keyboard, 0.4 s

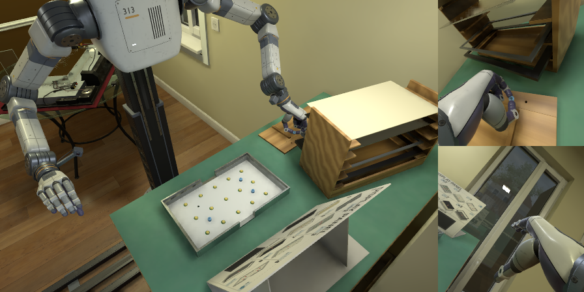R -399 591 418, 56 57 -60, 39 -82 -42, 96, tips 15 -12 123, 21 106 124, 4 106 125, -13 107 122, -28 104 102. L 271 728 849, -2 97 -22, -96 4 27, 1, tips 17 -34 106, 18 -57 108, 7 -44 67, -10 -41 60, -21 -41 54. Base. Camera 763, -3 68 74, 100 5 0

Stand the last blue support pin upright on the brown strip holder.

L> a8 f15 s17 k13 q3 j5 x1
